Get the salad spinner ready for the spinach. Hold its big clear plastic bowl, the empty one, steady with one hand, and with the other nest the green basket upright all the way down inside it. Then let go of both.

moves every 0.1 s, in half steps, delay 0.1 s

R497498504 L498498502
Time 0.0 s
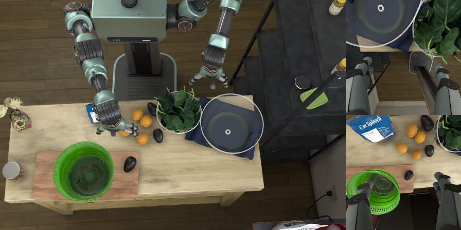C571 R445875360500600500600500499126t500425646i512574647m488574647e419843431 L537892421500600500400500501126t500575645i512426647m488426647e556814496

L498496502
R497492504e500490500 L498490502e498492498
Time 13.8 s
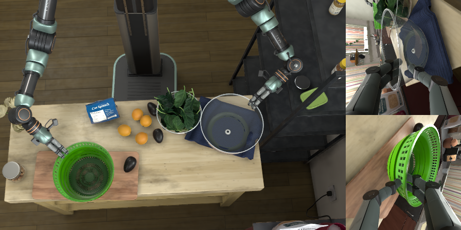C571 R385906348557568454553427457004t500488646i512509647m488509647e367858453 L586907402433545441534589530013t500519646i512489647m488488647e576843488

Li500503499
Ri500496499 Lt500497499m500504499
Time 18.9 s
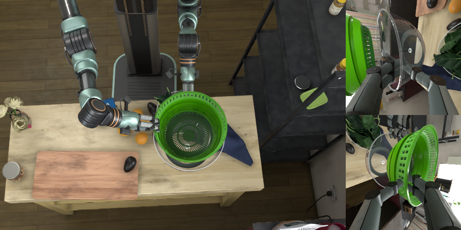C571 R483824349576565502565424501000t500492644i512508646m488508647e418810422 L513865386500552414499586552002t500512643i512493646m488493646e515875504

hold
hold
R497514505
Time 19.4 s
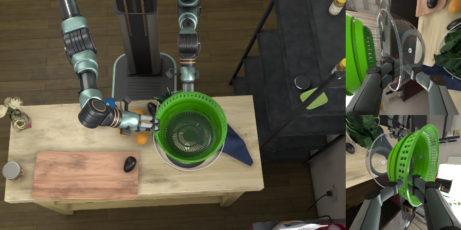C571 R483826349576566502565424502000t500492644i512508646m488508647e418811422 L513865386500552414499586552002t500512643i512493646m488493646e515875504

R496560507498500502500 Lt500483493i500522487m500521488
R496566507i500478487m500477487
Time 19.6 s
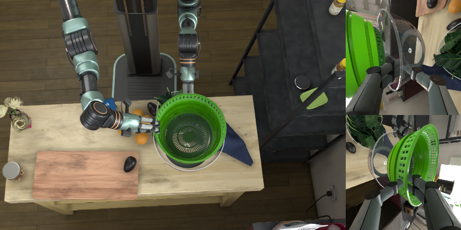C571 R483832350575566502566425503000t500492644i512508646m488508647e418814423 L513865386500552414499586552002t500512643i512493646m488493646e515875504

R496564507497500504500
R497556505497500505500
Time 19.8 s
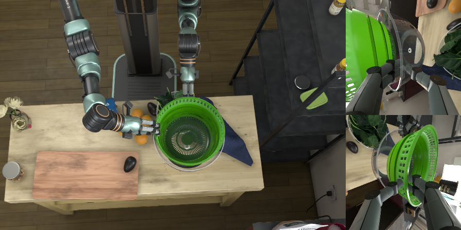C571 R483838350574567502567426503000t500492644i512508646m488508647e419818424 L513865386500552414499586552002t500512643i512493646m488493646e515875504

R497550505497500505500
R499542506499500506500
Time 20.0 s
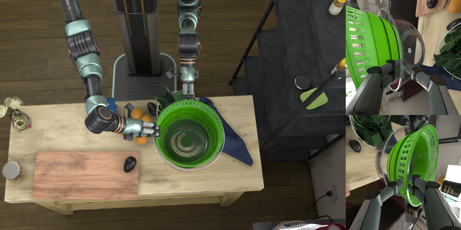C571 R483846350572569501569428504000t500492644i512508646m488508647e419821425 L513865386500552414499586552002t500512643i512493646m488493646e515875504

R499536506499500506500
R497528505499500504500
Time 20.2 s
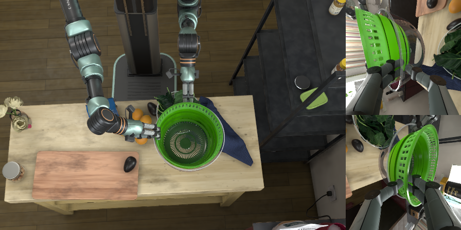C571 R483850350571571501571430504000t500492644i512508646m488508647e419822426 L513865386500552414499586552002t500512643i512493646m488493646e515875504

R497524505497500504500
R497516505
